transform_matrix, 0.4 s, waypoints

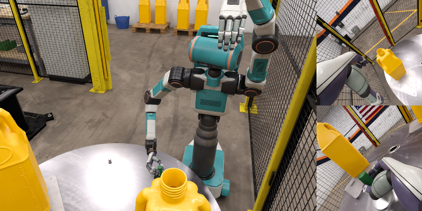R 312 -244 140, 49 86 -15, 87 -50 -1, 21, tips 15 30 121, 20 67 122, 4 67 123, -12 66 119, -28 64 108. L 496 19 1013, 0 0 -100, -100 0 0, 93, tips 15 10 122, 21 -103 119, 4 -105 123, -13 -106 119, -28 -101 98. Camera 1259 17 1249, -81 -23 -55, -26 96 -1
right matrix: 0.077 0.867 0.492 0.312 0.124 -0.498 0.858 -0.244 0.989 -0.005 -0.146 0.140; gripper: 0.021; thumb: 0.015 0.030 0.121; index: 0.020 0.067 0.122; middle: 0.004 0.067 0.123; ring: -0.012 0.066 0.119; little: -0.028 0.064 0.108
left matrix: 0.000 -1.000 -0.003 0.496 -1.000 0.000 -0.001 0.019 0.001 0.003 -1.000 1.013; gripper: 0.093; thumb: 0.015 0.010 0.122; index: 0.021 -0.103 0.119; middle: 0.004 -0.105 0.123; ring: -0.013 -0.106 0.119; little: -0.028 -0.101 0.098

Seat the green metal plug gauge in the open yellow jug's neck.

right matrix: 0.074 0.866 0.494 0.313 0.122 -0.499 0.858 -0.246 0.990 -0.003 -0.143 0.166; gripper: 0.007; thumb: 0.019 0.060 0.107; index: 0.020 0.050 0.118; middle: 0.004 0.056 0.119; ring: -0.013 0.061 0.118
left matrix: -0.001 -1.000 -0.001 0.495 -1.000 0.001 0.000 0.018 0.000 0.001 -1.000 1.014
